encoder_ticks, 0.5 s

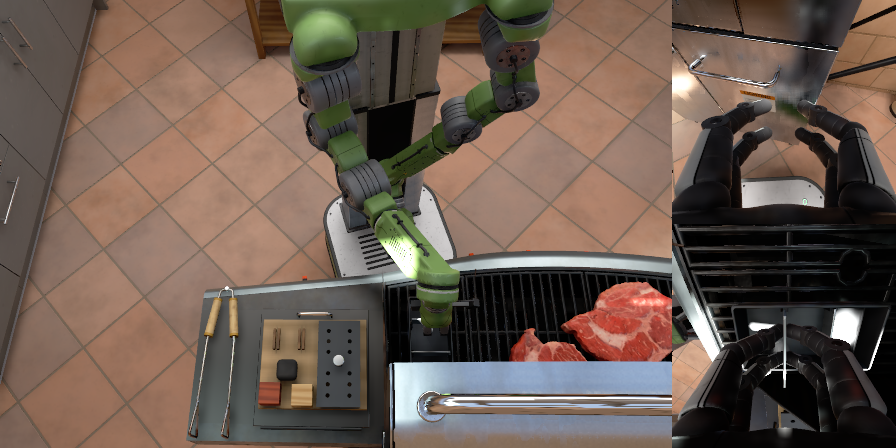R joints -13 -2 71 43 59 -141 83, 535 -77 973, 2 7 -100, 97 -25 0, 0, tips 19 -5 146, 18 7 146, -18 6 146, -18 -6 145. L joints -101 -17 43 16 91 86 22, 254 -43 669, 86 -5 -50, -6 -100 0, 28, tips 18 22 147, 18 -22 147, -18 -22 147, -18 22 147. Torso joints 757. Base. Camera 868 -337 2318, -42 7 -90, 25 97 -4
1902,2026,2851,2532,2715,446,2996,0,19,-5,146,18,7,146,-18,6,146,-18,-6,145,901,1853,2539,2225,3080,3030,2293,28,18,22,147,18,-22,147,-18,-22,147,-18,22,147,757,0,0,2048

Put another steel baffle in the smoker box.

1904,2027,2823,2544,2694,475,2972,0,18,23,128,18,-31,117,-18,-30,120,-18,28,121,903,1853,2539,2226,3080,3028,2292,28,18,22,147,18,-22,147,-18,-22,147,-18,22,147,756,0,0,2048
